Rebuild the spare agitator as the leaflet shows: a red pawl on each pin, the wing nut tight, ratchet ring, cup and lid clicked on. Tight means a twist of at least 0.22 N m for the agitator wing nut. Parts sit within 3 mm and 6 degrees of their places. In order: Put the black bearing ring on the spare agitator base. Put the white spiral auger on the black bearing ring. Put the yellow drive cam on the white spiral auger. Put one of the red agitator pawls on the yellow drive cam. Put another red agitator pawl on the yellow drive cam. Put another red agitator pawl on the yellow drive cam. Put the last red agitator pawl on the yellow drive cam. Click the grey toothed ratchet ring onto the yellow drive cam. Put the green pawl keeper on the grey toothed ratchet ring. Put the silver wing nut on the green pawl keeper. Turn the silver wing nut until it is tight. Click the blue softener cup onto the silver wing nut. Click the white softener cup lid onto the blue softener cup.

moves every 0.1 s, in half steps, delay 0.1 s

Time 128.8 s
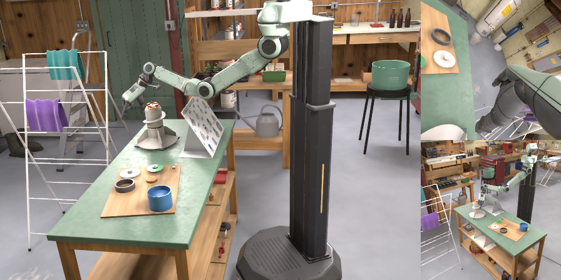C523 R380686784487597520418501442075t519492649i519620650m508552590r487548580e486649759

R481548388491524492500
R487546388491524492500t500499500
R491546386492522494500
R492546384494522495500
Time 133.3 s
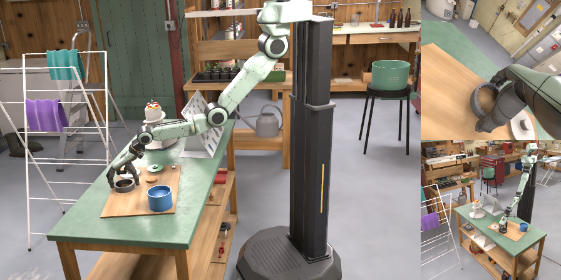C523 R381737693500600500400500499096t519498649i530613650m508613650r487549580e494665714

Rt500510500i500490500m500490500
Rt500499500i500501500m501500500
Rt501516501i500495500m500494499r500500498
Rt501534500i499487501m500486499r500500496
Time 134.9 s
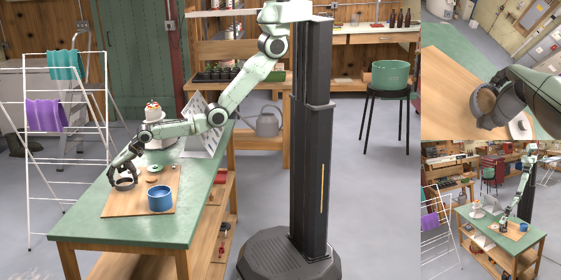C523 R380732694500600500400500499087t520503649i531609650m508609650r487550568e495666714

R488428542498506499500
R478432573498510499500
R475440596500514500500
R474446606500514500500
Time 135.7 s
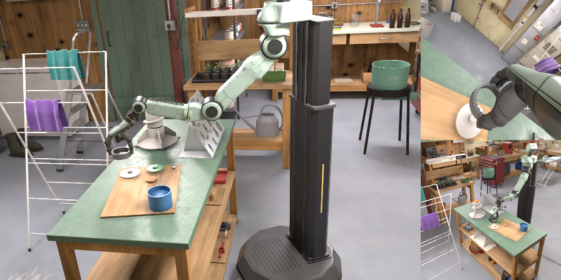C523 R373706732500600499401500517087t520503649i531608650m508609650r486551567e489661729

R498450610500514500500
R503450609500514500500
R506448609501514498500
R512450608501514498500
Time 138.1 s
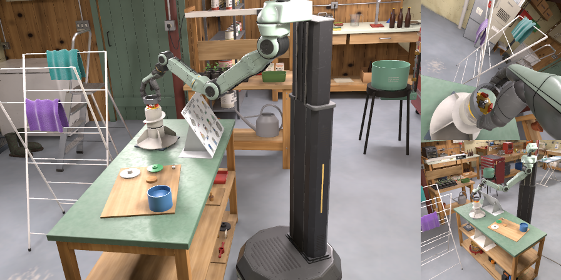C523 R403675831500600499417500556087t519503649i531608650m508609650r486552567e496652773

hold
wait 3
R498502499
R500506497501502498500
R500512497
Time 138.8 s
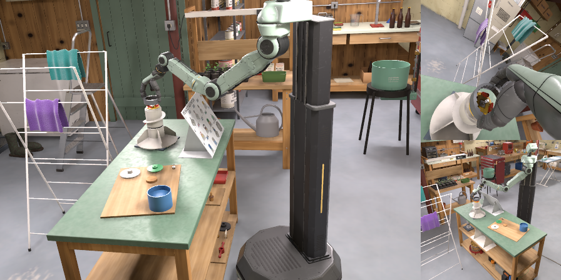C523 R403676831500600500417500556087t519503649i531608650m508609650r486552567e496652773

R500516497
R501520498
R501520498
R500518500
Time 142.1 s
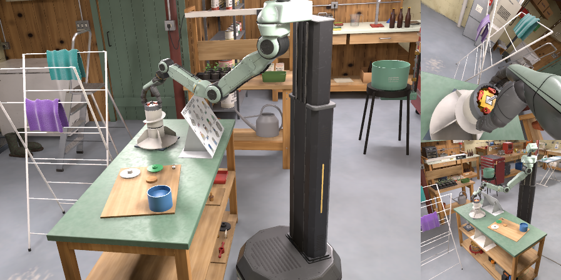C523 R403684831500600500418500557093t519499649i531611650m507611650r486552567e498655771

Rt500494500m501508500r500499506
Rt500497500m501504500r500499506
R500496500t500501500r500499507
R500480500r501499506
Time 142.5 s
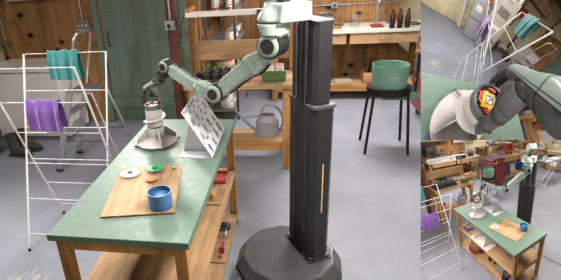C523 R403684831500600500418500557104t519494649i531617650m508618650r486550574e498655771

R499464494i500499500m500498500r501498505
R492462472500496500500i500501500m500499500
R486476444498492499500t500509501i499496500m500495500r500499500
R481510419500490500500t500501500i500499500m500499500r500500501
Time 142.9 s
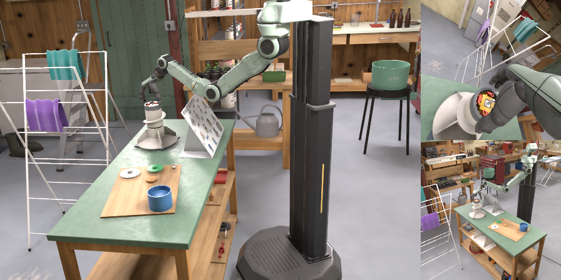C523 R401677825500600500416500555100t519497649i531616650m508616650r487548579e496654769

R481544404500488500500t500505501i500498500m500497500r500501500
R482560397498488499500t500498499m500501500r500500501
R487558396498488499500
R495556397500488500500m500501500
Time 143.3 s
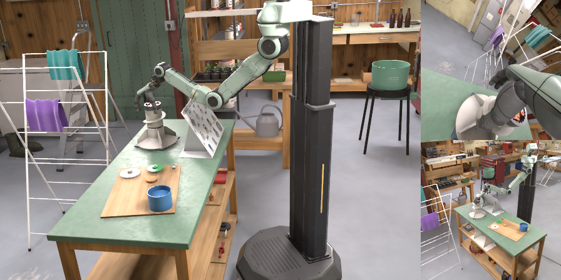C523 R397688803500600500412500547097t519499649i531614650m508615650r487548580e498663758

R499558395500486500500
R501556395500486500500
R507554394499486502500
R514554395497486500500
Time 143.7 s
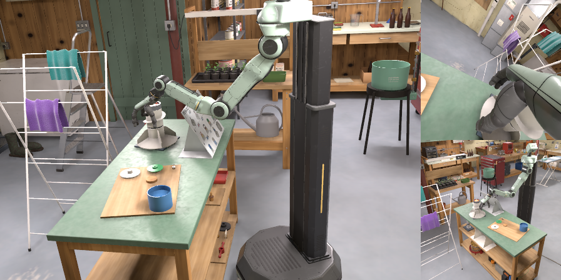C523 R398700779500600501407500537098t519498648i531614650m508615650r487548580e504672746

R519552396498486499500
R523550397498486499500
R528548401500486500500
R530546408500488500500
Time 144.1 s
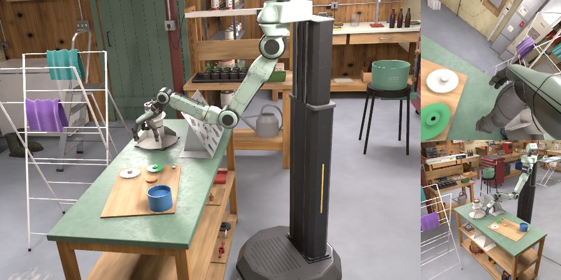C523 R402712757500600501404500527098t519498648i531614650m508615650r487548580e513680736

R530540416498488499500
R530536426497488500500
R529534436497490500500
R524538452498492499500
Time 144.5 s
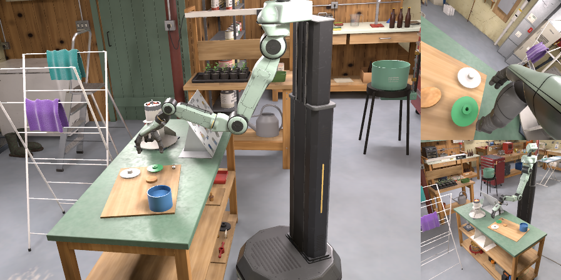C523 R409720740500600500402500519098t519498648i531614650m508615650r487548580e522685730

R517542467500494500500
R510544482
R504538493
R501530498
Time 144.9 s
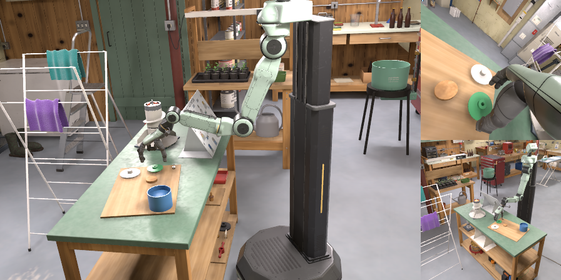C523 R411729735500600500401500517098t519498648i531614650m508615650r487548580e527686729

R503522500
hold
R500502500
hold
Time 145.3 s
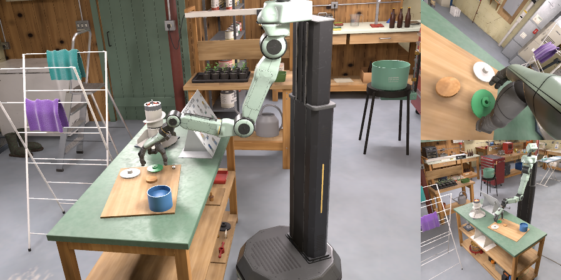C523 R411732735500600500401500517098t519498648i531614650m508615650r487548580e527687729

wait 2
R500510500
R503522500t500503500m500498500
R503524500500498500500t500505500i500496500m500495500
R500520500
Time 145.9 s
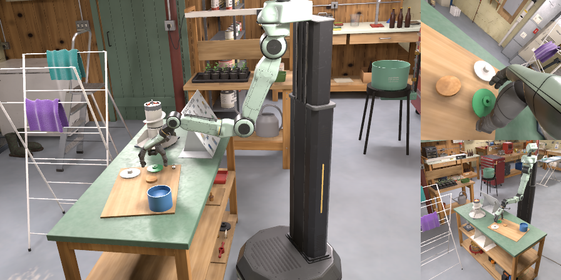C523 R412735735500600500401500517095t519500648i531614650m508614650r487548580e528687729

R500516500m500496500
R500510500t500504501i500501500m500499500r500500499
Rt500501500i500499500m500499500r499500500
hold
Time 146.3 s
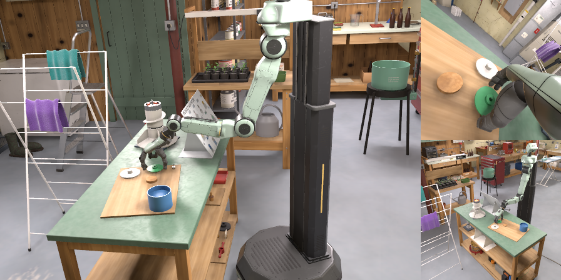C523 R412738735500600500401500516087t520504649i531611650m508610650r487548580e528687729

Rt500500499i500500499m500498500
R500502500t500504500i500497500m500495500r501500500
Rt500506500i500494500m500492500r501500500
Rt500506500i500491500m500495500
Rt500501500i500495500m501500500
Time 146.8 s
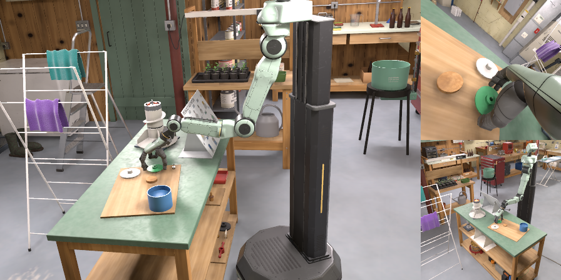C523 R412738735500600500401500516079t520507648i531606650m508604650r487548580e528687729

Ri500499500m500501500
Rt500507500i500498500m500497499r500500499
Rt500513500i499495500m500493499r500500497
Rt501518500i499492500m500491499r500500496
hold
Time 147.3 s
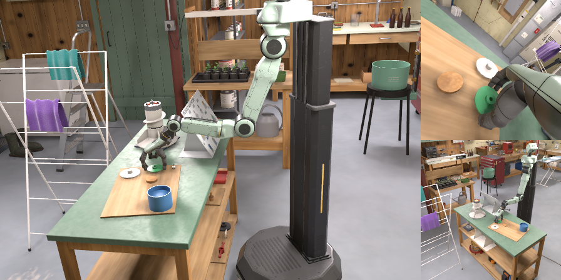C523 R412738735500600500401500516076t519509648i531603650m508604649r487548578e528687729

Rt501517499i499491500m500491499r500500496
hold
Rr500500497
R500498500r500501497
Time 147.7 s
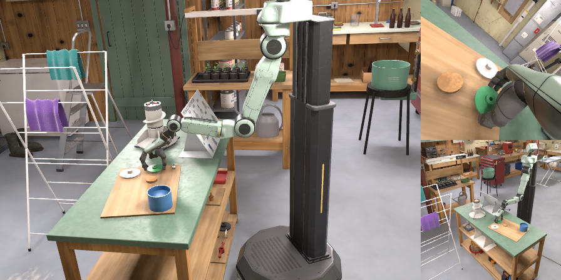C523 R412738735500600500401500516075t520510649i531603650m508604649r487548573e528687729

R500484500
R497466500r500501497
R493444505
R491424511498502499500r500501497
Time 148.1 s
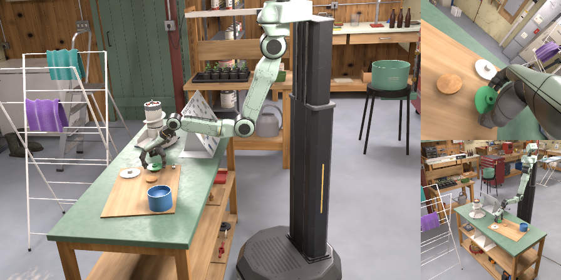C523 R411733735500600500401500516075t520510649i531603650m508604649r487549570e527686729

R484408528498506499500
R478404549501508498500
R468414570501510498500r499502499
R463428589498512499500
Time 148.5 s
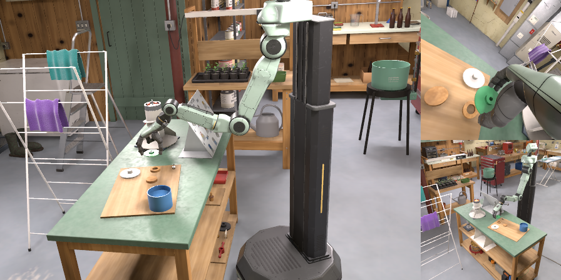C523 R407713743500600500402500520075t520510649i531603650m508604649r487550568e518682733

R464438597498514499500
R465442601500514500500
R473442602502514501500
R478442601503514500500
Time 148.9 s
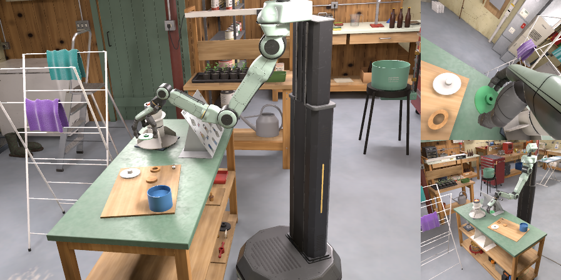C523 R400700765500600499405501530075t520510649i531603650m508604649r486552567e506674742

R483440602503514500500
R487438603500514500500
R494438604500514500500
R498438602502512501500
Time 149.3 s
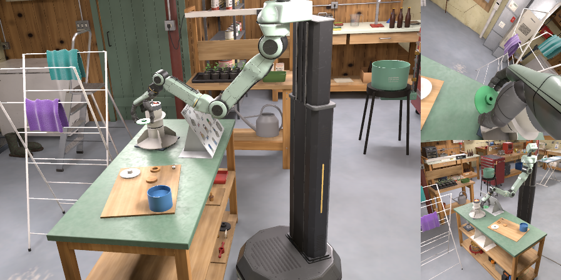C523 R397687788501600499409501540075t520510649i531603650m508604649r486552567e497664753

R505438600502512501500
R508438597502512501500
R511442590502512501500
R515446582500512500500
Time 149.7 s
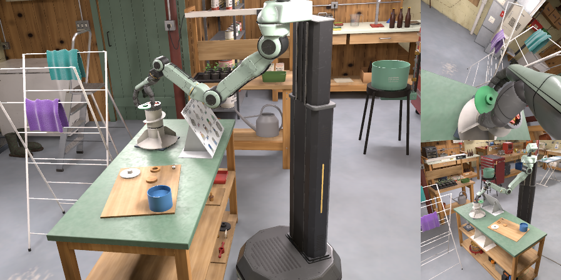C523 R398673810500600499413500548075t520510649i531603650m508604649r486552567e493655765

R515450572500510500500
R516460565503508500500
R515484557503508500500
R514506546500506500500
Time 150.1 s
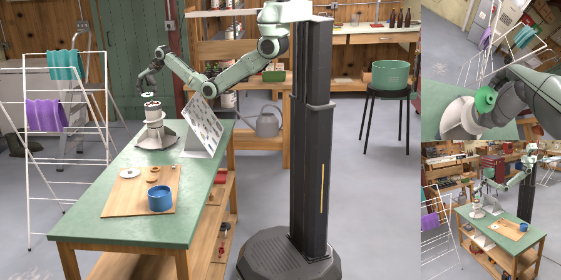C523 R401664825500600500416500555075t520510649i531603650m508604649r486552567e492648773

R508524528
R504532511
R502530501
R501522498
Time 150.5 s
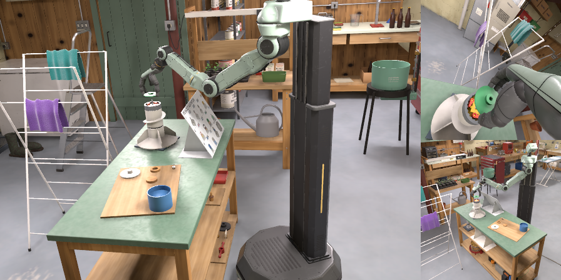C523 R403669831501600499417501556075t520510649i531603650m508604649r486552567e494650774

R501510498502502501500
hold
hold
hold
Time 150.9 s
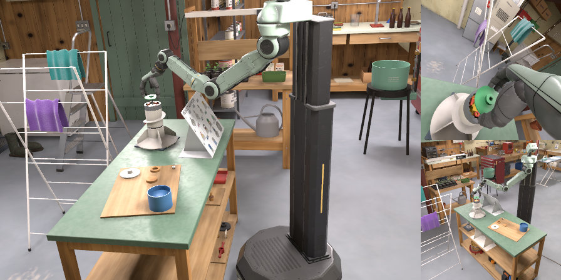C523 R403671831500600500418500557075t520510649i531603650m508604649r486552567e495651773

hold
R500502500
R501504498
R501506498
R501508498501498498500
R501510498
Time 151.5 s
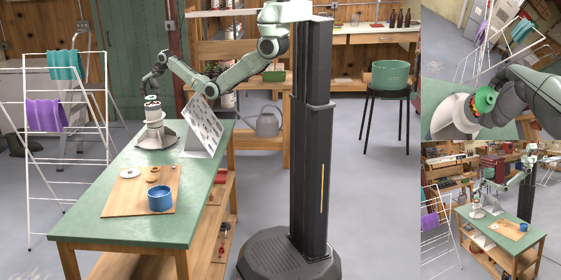C523 R403672831500600500418500557075t520510649i531603650m508604649r486552567e495651773

R500512500500500500500
R500514500
R500516500
R500518500
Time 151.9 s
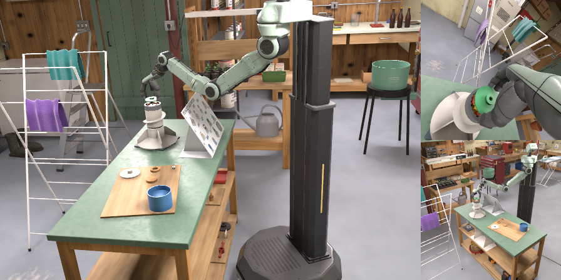C523 R403676830501600500417500556075t520510649i531603650m508604649r486552567e496653773

R500516500
R501512498
R501510498
hold
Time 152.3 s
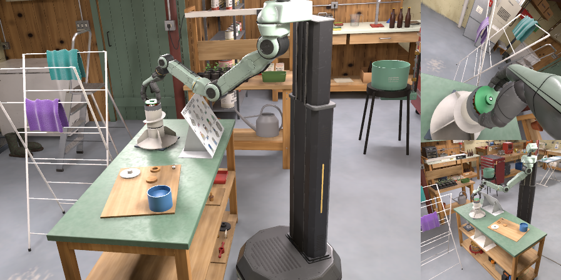C523 R403679830500600500417500557075t520510649i531603650m508604649r486552567e497654772

hold
hold
Rt500508500i500496500m500496500
Rt500501500i500499500m500499500
Rt500499500i500501500m500501500
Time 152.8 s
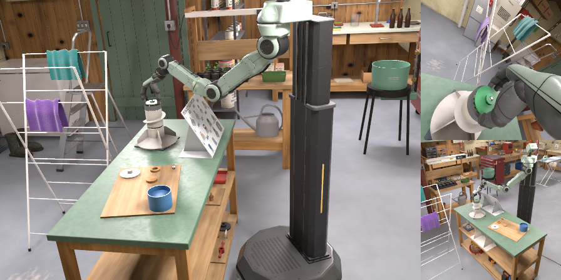C523 R403679830500600500417500557076t520509649i531603650m508604650r486552567e497654772

hold
Rt500499500i500501500m500501500
Ri500502500m500501500
Rt500495500i500505500m500505500r500500501
Rt500495500i500505500m500507500r500498505
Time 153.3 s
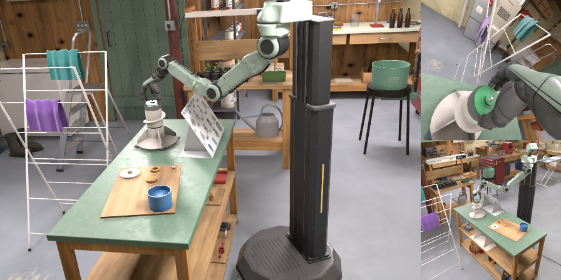C523 R403679830500600500417500557081t520506649i531607650m508606650r486552567e497654772

Ri500503500m500505500r500499506
Rt500499500m500501500r500499506
R500488500r500499506
R500468500r501499505
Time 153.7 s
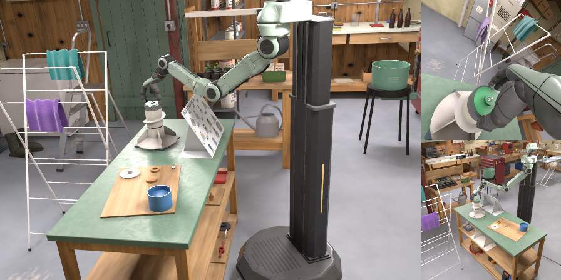C523 R403678830500600500417500557089t519503649i531610650m508611650r486550575e497654772

R500450500m500499500r501498505
R500440500
R500450500
R500478500
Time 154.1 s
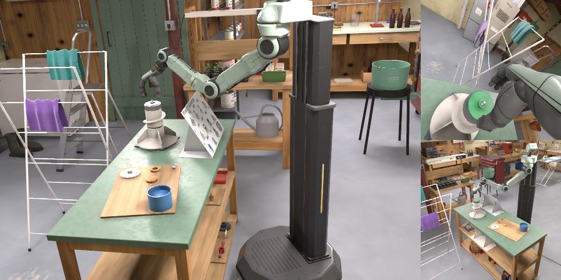C523 R403667830500600500418500557088t519503649i531610650m508610650r487548580e494649774

R500496500
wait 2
Ri499501500m500499500
Rt500496500i497505500m499486498
Rt500491500i493510500m498462481
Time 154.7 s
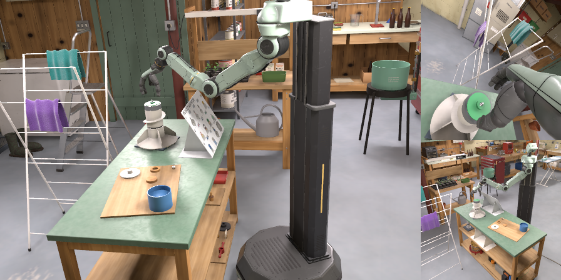C523 R403667830500600500417500557088t519502649i530610650m508609650r487548580e494649774

Rt500487499i492513499m499447454
Rt500489499i492510498m501461447
Rt500493499m502483463
hold
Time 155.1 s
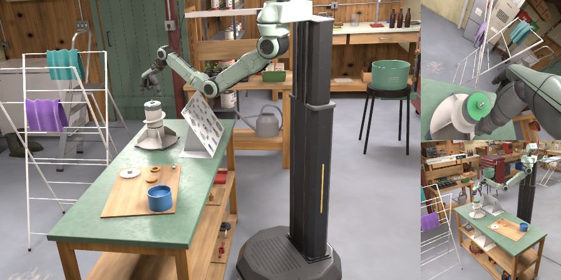C523 R403667830500600500418500557082t519488648i521625649m507554599r487548580e494649774

Rm500499495
hold
R500488500t500503501i500496501
R500470500t500507501i500493501
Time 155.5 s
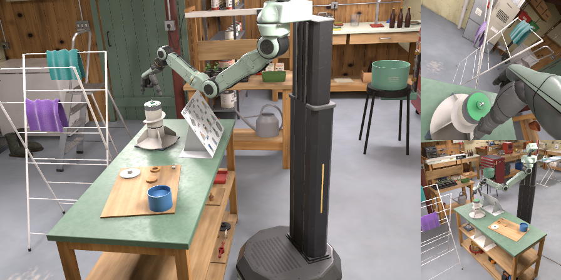C523 R403667830501600500417500557082t519487647i520623649m508553590r487548580e494649774

R498470483497504500500t500510501i500491500
R493488455494510498500t500511500i500493499
R489518429491514495500t500510500
R487548412490518497500t500510500i500495499
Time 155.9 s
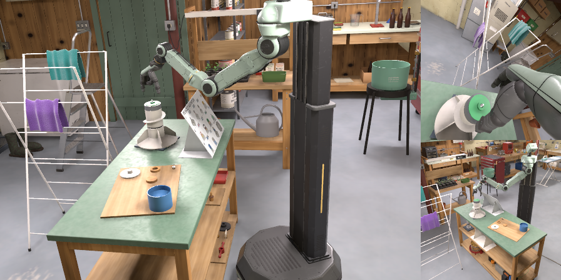C523 R402663824501600497420503561063t519499649i520610650m508553590r487548580e491649770

R493566406490522497500t500510500i500493500
R497568407491522495500t500511500i500491500
R503568406491522495500t500511500i500490500
R507568404493524496500t500504500i500495500
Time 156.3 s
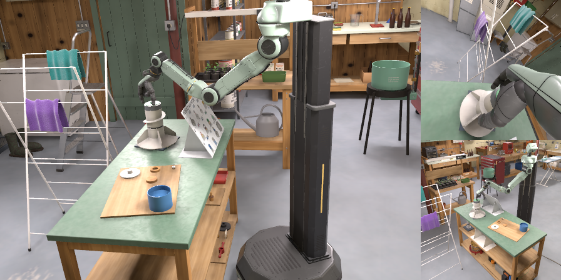C523 R401677803502599489432510572046t519512649i520601650m508553590r487548580e493659757

R512566404494524498500t500503500i500496500m500500499r500500499
R518566403494524498500t500499500i500499500r499500500
R524564405496524499500t500502500i500496500
R530564408498526499500t500499500i499500500r500500501
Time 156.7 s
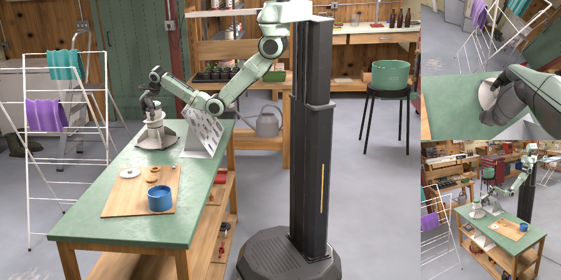C523 R404692782501599484447514583040t519515649i520596650m508553589r486548579e499669744

R537564408500528500500t500506500i500494500m500500499r500500499
R542562408502528501500t500501500i500499500m500500501r501500500
R550558411503528503500m500500501
R556556417503528505500t500506499i500494499m500500499r500500499
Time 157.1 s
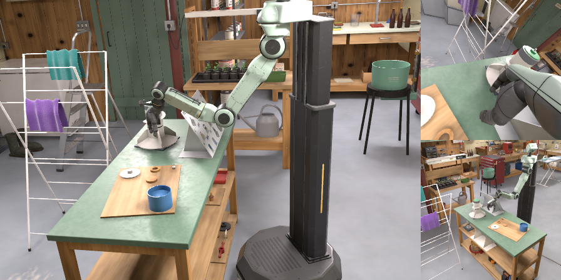C523 R412705761496599486466512593035t519518649i520593650m508552589r487548579e510678732

R559552422505528507500t500502500i500499500m501500500r500500501
R562546432506528508500m500500501
R563538440506526508500m500500501r500500501
R561532449507522511500
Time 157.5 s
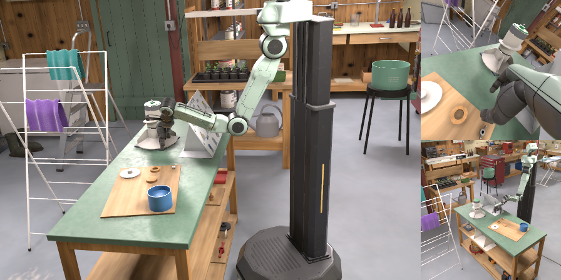C523 R425716745487599492486506599033t519520649i520592650m508552590r487548580e524686724

R550534461505518509500
R539540475505514507500
R524542484505510504500
R512542492
